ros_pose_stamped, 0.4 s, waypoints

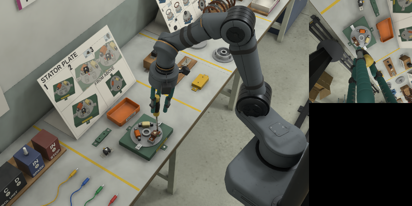R 506 90 204, 8 3 -100, 94 33 9, 38. Base. Camera -126 826 1274, 45 -51 -73, -74 -67 1
pose: {position: {x: 0.5055, y: 0.0895, z: 0.2036}, orientation: {x: 0.576, y: 0.816, z: 0.038, w: 0.023}}
gripper: {position: 0.0377}
base: {forward: 0.0000, left: 0.0000, turn_left: 0.000}

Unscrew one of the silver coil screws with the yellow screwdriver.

pose: {position: {x: 0.5042, y: 0.0863, z: 0.2026}, orientation: {x: 0.220, y: 0.975, z: 0.042, w: 0.012}}
gripper: {position: 0.0218}
